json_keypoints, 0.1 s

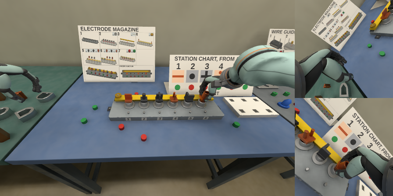R 614 -259 72, 2 3 -100, 100 -1 2, 23, tips 12 21 105, 17 56 105, 3 57 105. L 563 342 136, 0 0 -100, -98 21 0, 35, tips 13 -15 105, 17 -63 106, 4 -63 105. Base. Head -3 18. Camera 292 -4 344, 76 -5 -65, -5 -100 2
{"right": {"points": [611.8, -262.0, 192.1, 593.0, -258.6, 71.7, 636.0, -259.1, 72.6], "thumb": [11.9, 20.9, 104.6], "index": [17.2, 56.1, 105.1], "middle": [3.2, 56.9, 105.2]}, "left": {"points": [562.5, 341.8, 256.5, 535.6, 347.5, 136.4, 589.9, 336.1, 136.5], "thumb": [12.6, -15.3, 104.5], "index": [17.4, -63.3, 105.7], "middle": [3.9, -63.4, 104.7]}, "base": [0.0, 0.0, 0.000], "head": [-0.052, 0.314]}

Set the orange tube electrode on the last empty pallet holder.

{"right": {"points": [616.2, -258.1, 187.5, 602.4, -257.8, 67.5, 630.6, -258.1, 67.5], "thumb": [12.7, 38.0, 100.1], "index": [16.9, 45.0, 101.9], "middle": [3.4, 50.7, 103.1]}, "left": {"points": [562.6, 341.6, 256.5, 535.7, 347.5, 136.5, 590.0, 336.0, 136.6], "thumb": [12.5, -14.6, 104.9], "middle": [3.9, -63.9, 104.6]}, "base": [0.0, 0.1, 0.000]}
